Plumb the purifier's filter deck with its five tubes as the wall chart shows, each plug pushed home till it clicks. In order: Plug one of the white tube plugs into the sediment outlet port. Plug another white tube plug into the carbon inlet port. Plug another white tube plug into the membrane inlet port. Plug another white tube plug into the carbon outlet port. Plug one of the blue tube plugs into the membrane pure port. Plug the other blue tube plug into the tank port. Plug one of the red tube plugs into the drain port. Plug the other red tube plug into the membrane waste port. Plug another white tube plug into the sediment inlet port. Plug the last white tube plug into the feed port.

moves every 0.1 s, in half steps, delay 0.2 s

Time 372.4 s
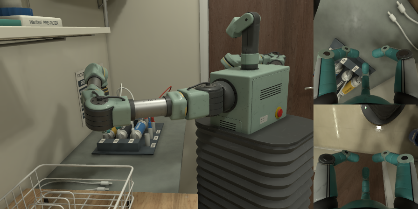C515 R609603600520597485421525556033t500476633i521513633m479512632e667552623 L451596505519598493457501410032t500524633i521487632m479487633e457557444

L491516469484452492500
L491516469483452494500
L491518469481454493500
L490518466480454494500e503500490
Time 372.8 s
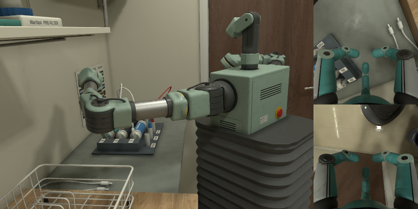C515 R609603600520597485421525556033t500476633i521513633m479512632e667552623 L450599500525596490482495402032t500524633i521487632m479487633e458559441

L490520466480454494500e503500490
L491520464480454494500
L490520466480454494500
L490520466479454496500
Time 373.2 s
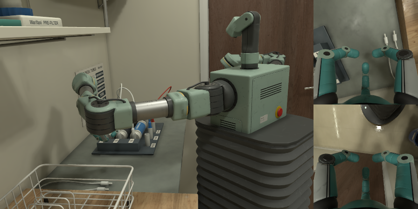C515 R609603600520597484421525556033t500476633i521513633m479512632e666551623 L448602495531594488507485401032t500524633i521487632m479487633e459559439

L490522466478454495500
L492522467478454495500
L492524467476456494500
L492524467475456496500e500502496
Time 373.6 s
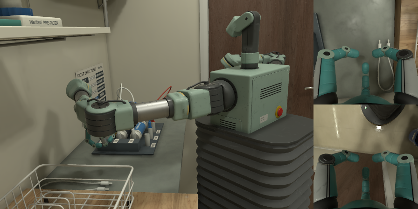C515 R609603600520597485421525556033t500476633i521513633m479512632e667551623 L446606490537592486530474408032t500524633i521487632m479487633e459560437

L492524467475456496500
L494524468474456498500
L496526469474458498500
L495528470472458497500
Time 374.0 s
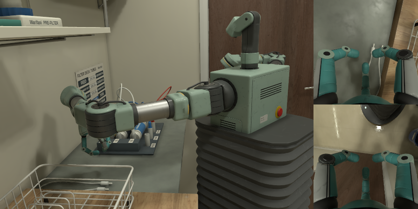C515 R609603600520597484421525556033t500476633i521513633m479512632e667551623 L445610485543589483550461422032t500524633i521487632m479487633e460561436

L495530470472458497500
L496532473472458497500
L498536474471460499500
L499538475473462500500
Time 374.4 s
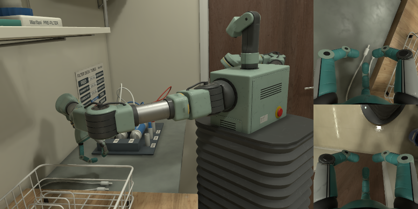C515 R609603600520597485421525556033t500476633i521513633m479512632e667551623 L444615479549585481566449445032t500524633i521487632m479487633e460563436

L502542479476468499500
L506546480482476500500
L507550486488484501500
L510548489
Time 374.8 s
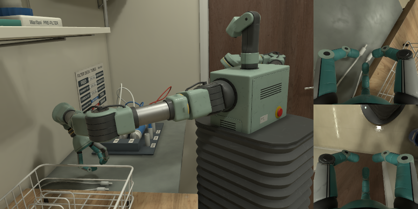C515 R609603600520597485421525556033t500476633i521513633m479512632e666551623 L443621476553582479574443464032t500524633i521487632m479487633e460565437

L508536493
hold
L504506497500500500500
hold
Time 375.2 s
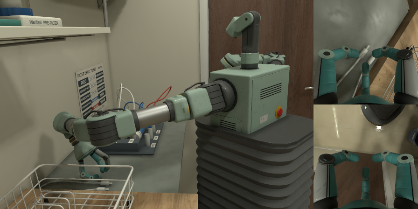C515 R609603600520597485421525556033t500476633i521513633m479512632e666551623 L444628475554581479576442470032t500524633i521487632m479487633e460568436

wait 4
L505498503
hold
hold
hold
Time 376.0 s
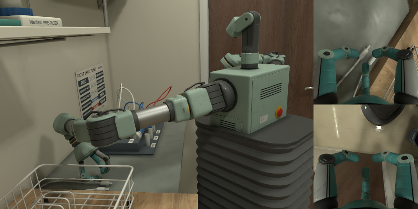C515 R609603600520597485421525556033t500476633i521513633m479512632e666551623 L445629475554581479576442470032t500524633i521487632m479487633e460568436

L503496499
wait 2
L511508492t500496500i497502500m503502500
L518518487t500497499i497502499m503503498
L519526485t500497500i498502500m502502500
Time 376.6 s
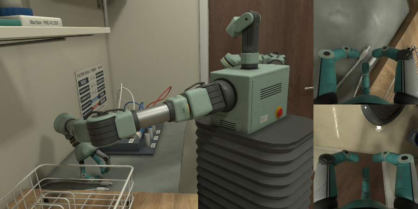C515 R609603600520597485421525556033t500476633i521513633m479512632e666551623 L445629475554581479576442470032t500524633i521488632m479487633e460568436

L514528489t500498499i497502498m504502498
L508524497t500494497i492505495m508504495
L506520505t500500499i498501499m502501499
L503514511t500502501i502499502m497499502
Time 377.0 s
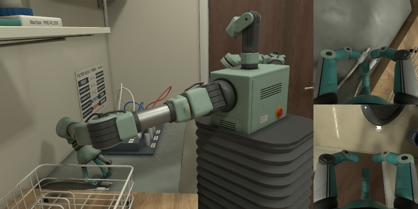C515 R609603600520597485421525556033t500476633i521513633m479512632e666551623 L447633473554581479576442470023t500520632i517490631m483490631e461569434

L505512512m495497505
L506510514m495494505
L507508513t500504501i505497501m491491506
L505500507m490490507
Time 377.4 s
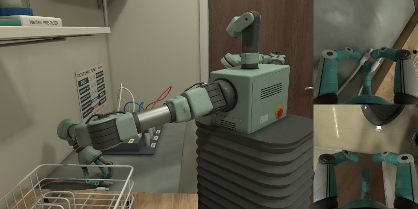C515 R609603600520597485421525556033t500476633i521513633m479512632e666551623 L447635474554582479576442470021t500520632i517490632m484496628e461570435

L504490502m491487507
L502478505m493486507
L501468512m494486507
L500464518m496488505
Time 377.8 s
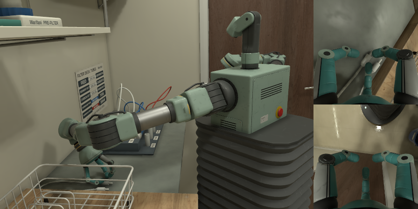C515 R609603600520597484421525556033t500476633i521513633m479512632e666551623 L448634476554581479576442470032t500524633i521488633m477494631e461571436

L502466519m500490502
Lm503497500
Lm505505497
L504492502m505508497
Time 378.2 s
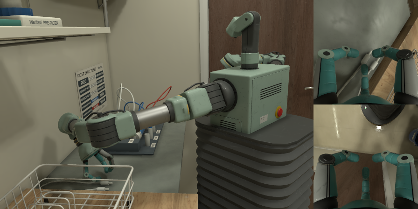C515 R609603600520597485421525556033t500476633i521513633m479512632e666551623 L447629478554581479576442470039t500524633i521488633m473480636e460569437

Lm503506497
Lm502503498
hold
L504498497t500497500i496502500m504503500
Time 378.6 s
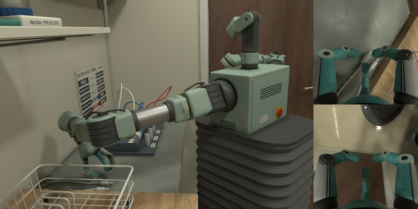C515 R609603600520597485421525556033t500476633i521513633m479512632e667551623 L447628479554581479576442470033t500524633i521488633m479487633e460569437

L503502486t500499499i497502499m502502499
L502506474t500496497i493504496m507504496
L501514467t500500499i499501499m501501499
L500522469t500497499i495503498m505503498
L503524477t500499502i502499502m499499502
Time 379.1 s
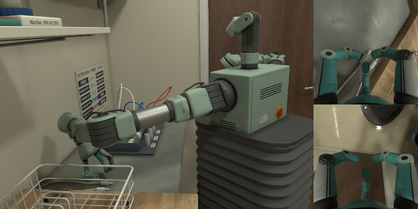C515 R609603600520597484421525556033t500476633i521513633m479512632e666551623 L447629477554581479576442470024t500521631i517490631m483490630e460569436

L502524487t500498500i498501500m503501500
L502518496t500500501i503499502m498499502
L504514502
L504514506t500501501
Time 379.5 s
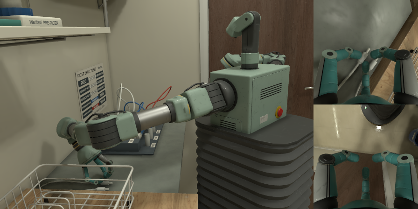C515 R609603600520597485421525556033t500476633i521513633m479512632e667551623 L447633473554581479575442470021t500520632i516491631m485491631e461569434

L504516509i501499501m497497503
L505514512500500500500m498495503
L507508513t500504500i503498500m493492504
L505498507i503498500m492490505
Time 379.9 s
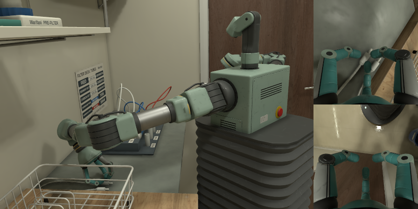C515 R609603600520597485421525556033t500476633i521513633m479512632e666551623 L447635474554582479576442470023t500520633i518490633m483496629e461570435

L504480502m497496501
L502468505m500498500
L503460513m502501499
L502460519
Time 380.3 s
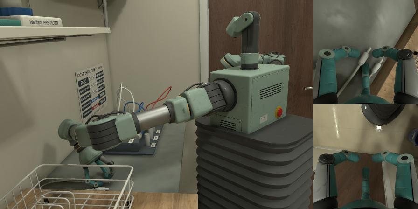C515 R609603600520597484421525556033t500476633i521513633m479512632e666551623 L448635476554581479576442470033t500524632i521488633m477487633e461571436

L501464521
L502476514
hold
hold
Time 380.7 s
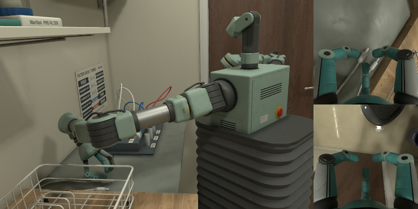C515 R609603600520597485421525556033t500476633i521513633m479512632e666551623 L447629479554581479576442470032t500524632i521488633m479488633e460569437

hold
hold
L503508490500496500500t500499499i498501499m501501499
L501520480500490500500t500495498i493504497m506504497
L501530476500486500500t500499500i498501499m502501499
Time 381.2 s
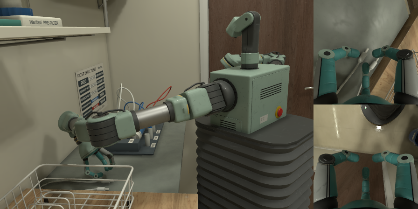C515 R609603600520597485421525556033t500476633i521513633m479512632e666551623 L447628479554581479576442470032t500524632i521488633m479488633e460569437

L501536476500486500500t500495498i494503497m506504497
L502534483t500499502i501499502m500500502
L501528489t500498499i497502499m503502499
L503520495t500501501i502499502m498499502
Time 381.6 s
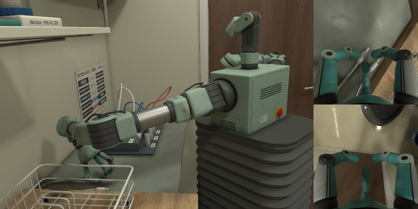C515 R609603600520597485421525556033t500476633i521513633m479512632e667551623 L447632476555581482577442474024t500521631i517490631m483490631e461570435

L503512499t500498501i500500501m500500501
L503506499t500498500i498501500m502501500
Lt500494497i492504496m508504496
L503504499t500490494i487507492m514507492
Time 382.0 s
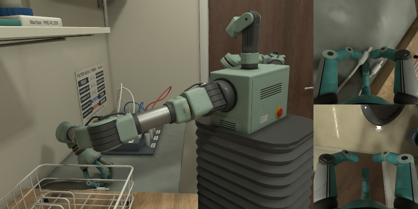C515 R609603600520597485421525556033t500476633i521513633m479512632e666551623 L447636475556581483578442476021t500520632i516491631m483491631e461571435

Lt500501501i502498502m499498502
Lt500504504i503496503m498496503
Lt500504504i499498501m501498501
Lt500498500i496500499m504500499
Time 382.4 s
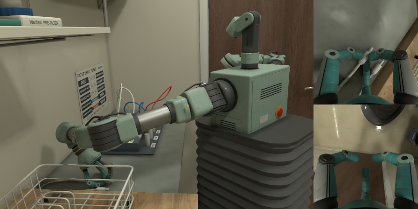C515 R609603600520597484421525556033t500476633i521513633m479512632e666551623 L447637475556581483578442476013t500514629i514494631m486494631e461572435

Lt500496498i496501498
Lm504501499
Li497502499
hold
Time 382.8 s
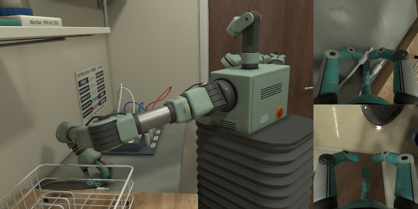C515 R609603600520597484421525556033t500476633i521513633m479512632e666551623 L447636475556581483578442476015t500516631i514493632m486494631e461572435

hold
L504502497
L504500497
L504496497
L504490497
L504482497i496501497m503501498
L503474499t500499500i495502497m504502498
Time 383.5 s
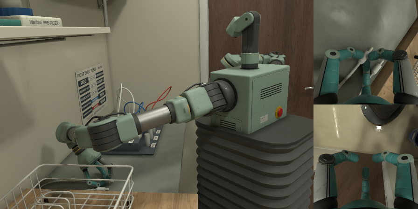C515 R609603600520597484421525556033t500476633i521513633m479512632e666551623 L447636475556581483578442476013t500514630i514494632m487494632e461572435

L503468499i494502496m506501497
L504468500t500499500i493502496m507501496
L503476499t500498500
Lt500498499i492503495m508502495
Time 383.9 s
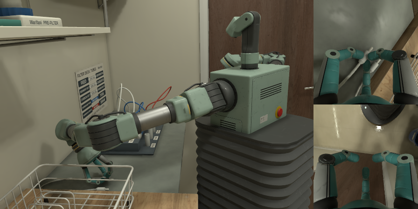C515 R609603600520597485421525556033t500476633i521513633m479512632e666551623 L447633475556581483578442476012t500513630i514494632m487495632e461570434

Lt500498499i491503494
Li490504493m509503494
Lt500498499i489504493m510503494
Lt500497499i489504492m511503493
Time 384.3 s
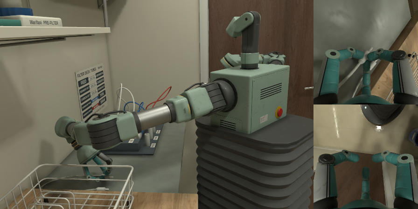C515 R609603600520597485421525556033t500476633i521513633m479512632e666551623 L447631475556581483578442476011t500512629i514494632m487495632e461569434

L504492500i488504492
L502472505502500501500t500497499i487505491m512504492
L501450512506502501500m513504491
L498434521517510502500t500497499i486506490m514504491
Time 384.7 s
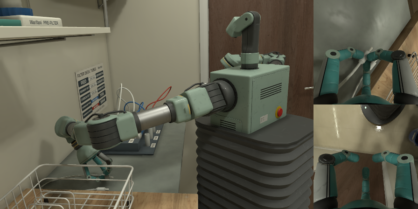C515 R609603600520597485421525556033t500476633i521513633m479512632e666551623 L447631475556581483578442476010t500511629i514494632m487495632e461569434

L497428528529518501500i485506489m515505490
L494430538538522501500t500496498i485506488m515505489
L493436544541524503500
L492442552541526503500
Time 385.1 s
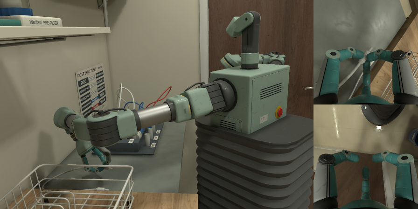C515 R609603600520597485421525556033t500476633i521513633m479512632e666551623 L446622478555583488576445466010t500511629i514494632m487495632e461567433

L491446556540526505500t500498500i484506488
L489450562542528506500m516504489
L490454564541528507500m516504488
L489458566543528508500t500499501
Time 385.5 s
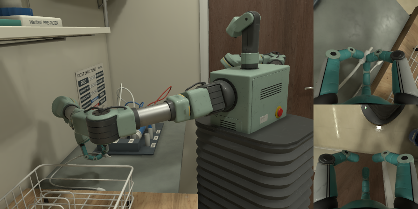C515 R609603600520597485421525556033t500476633i521513633m479512632e666551623 L445613487552585499571456445009t500509627i513494632m487495632e461565434

L490462569542526510500
L489466571541526512500i484506487e488496528
L488468572540526514500
L487470574540528514500m517503487
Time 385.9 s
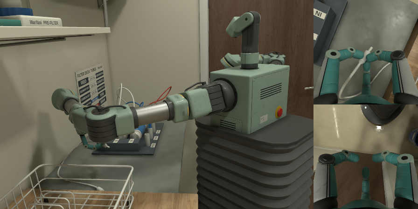C515 R609603600520597485421525556033t500476633i521513633m479512632e666551623 L443607498549586511563473427009t500509627i513494632m487495632e459565438

L486472576539528516500
L486476576540528518500t500500502
L486478576540526518500i483505487
L486482576539526520500
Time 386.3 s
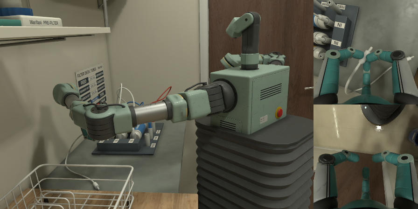C515 R609603600520597485421525556033t500476633i521513633m479512632e667552623 L440603510546586522552494415009t500509627i513494632m487495632e458564442

L488484577536526521500
L488486577537526524500m518502487
L489490575537526524500
L487492574537526524500
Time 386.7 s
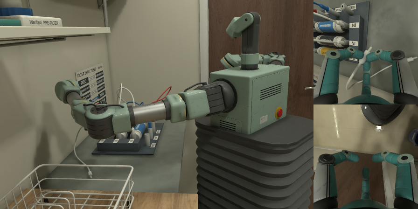C515 R609603600520597485421525556033t500476633i521513633m479512632e666552623 L438600522541585533538517409010t500510628i513494632m487495632e456566447

L488494572535524524500i483506486
L487496570534524526500
L488498568535524529500t500500502
L489502566534524531500
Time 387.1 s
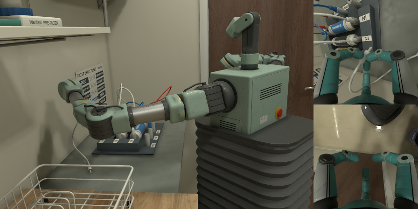C515 R609603600520597485421525556033t500476633i521513633m479512632e667552623 L435600534536582544522538410010t500510628i513494632m487495632e455568453

L490504564534524531500
L491508563533524532500m518502486
L491510558531522532500
L491514554530522533500
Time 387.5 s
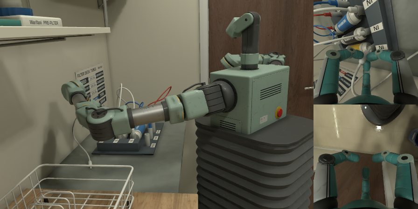C515 R609603600520597485421525556033t500476633i521513633m479512632e667552623 L433600545530578554503556417010t500510629i513494632m487495632e455571457

L493518548530520533500
L495522540528520532500m518501487
L495526531525516531500
L497530523518512523500i483505487
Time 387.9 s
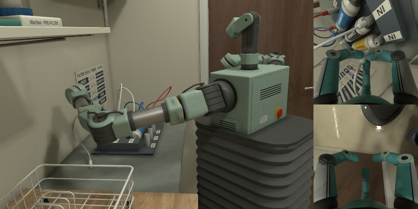C515 R609603600520597484421525556033t500476633i521513633m479512632e667552623 L431603554524573564483568428010t500511630i513494632m487495632e455575459

L499532515511508514500
L500526509505504507500
hold
hold
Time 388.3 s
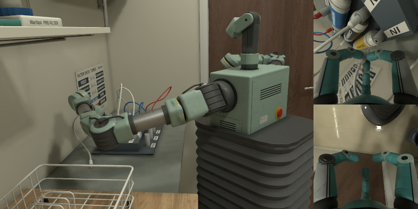C515 R609603600520597485421525556033t500476633i521513633m479512632e667552623 L430608558520570569470571437010t500511630i514494632m487495632e456580459

hold
hold
L503498499495502506500
L503502499488504510500
L504508502482506513500
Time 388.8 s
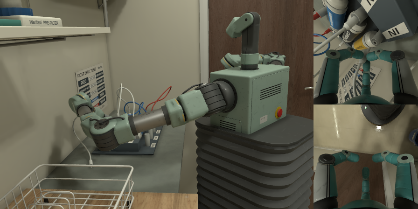C515 R609603600520597485421525556033t500476633i521513633m479512632e667552623 L430609559520569569469572437010t500511630i514494632m487495632e456581459

L504512502480506512500
L504514500
L503514499491502504500
L502512496
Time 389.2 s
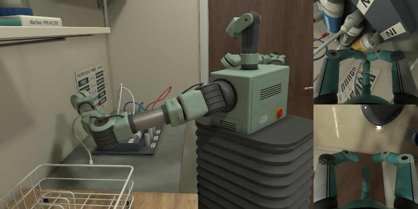C515 R609603600520597485421525556033t500476633i521513633m479512632e667552623 L430611559518575563464565433010t500511630i514494632m487495632e455579461

L503508499
L501506498
L503506499
hold
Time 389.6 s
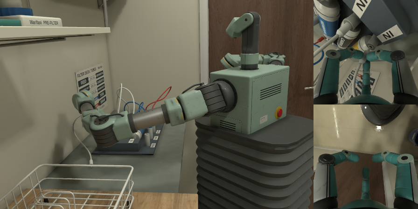C515 R609603600520597485421525556033t500476633i521513633m479512632e667552623 L430613559517578560462562431010t500511630i514494632m487495632e455579463

Lm518501487
Lt500500501
Li483505486
hold
